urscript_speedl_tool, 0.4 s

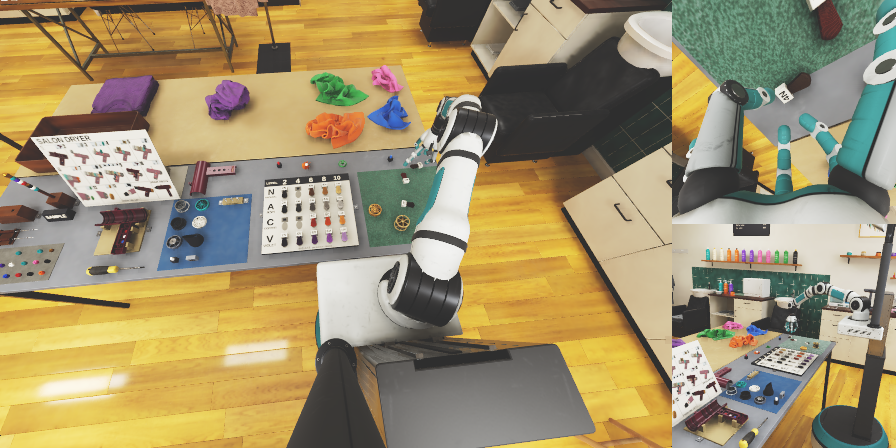R 414 816 734, -1 100 -1, -21 0 98, 43, tips 0 -31 147, 111 -36 130, 17 23 146, -17 23 146, -111 -36 130. Base. Camera 1688, 0 90 43, 100 0 0

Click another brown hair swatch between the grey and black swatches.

speedl(in_tool([-0.014, 0.005, 0.010, -0.01, -0.01, -0.05]), a=5)
rq_move(187)
set_thumb([0.000, 0.000, 0.000])
set_index([0.000, 0.000, 0.000])
set_middle([0.000, 0.000, 0.000])
set_ring([0.000, 0.000, 0.000])
set_little([0.000, 0.000, 0.000])
set_base([0.000, 0.000, 0.000])
